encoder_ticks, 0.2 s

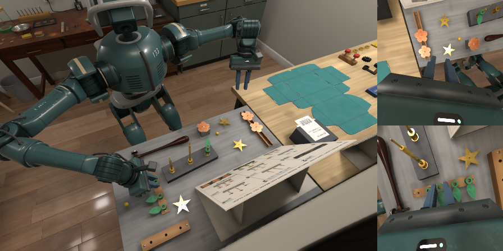R joints 104 59 -108 103 -69 61 -35, 483 -214 61, 13 42 -90, 95 -30 0, 17. L joints 98 71 -70 116 -78 92 9, 420 273 192, 27 -22 -93, -63 -77 0, 22. Torso joints 288. Base. Camera 749 -252 694, -49 36 -79, 62 78 -2
3237,2723,824,3218,1258,2748,1649,17,3160,2851,1248,3371,1156,3097,2152,22,288,0,0,2048

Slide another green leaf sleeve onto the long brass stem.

3325,2686,834,3259,1229,2783,1891,10,3161,2850,1248,3370,1157,3099,2152,22,287,0,0,2048
